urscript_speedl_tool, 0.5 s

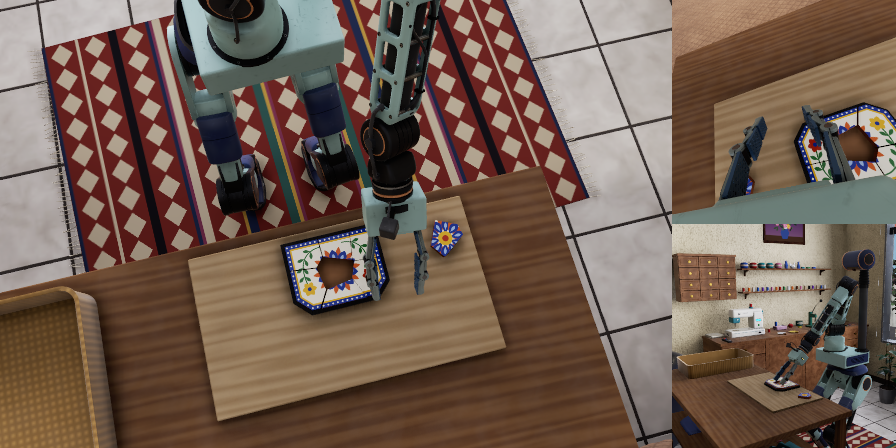R 111 971 128, 10 70 -70, -99 0 -14, 64. Camera 1062, 1 97 24, 100 -1 0

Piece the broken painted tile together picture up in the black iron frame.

speedl(in_tool([-0.069, -0.155, -0.053, -0.50, -0.01, 0.50]), a=5)
rq_move(137)
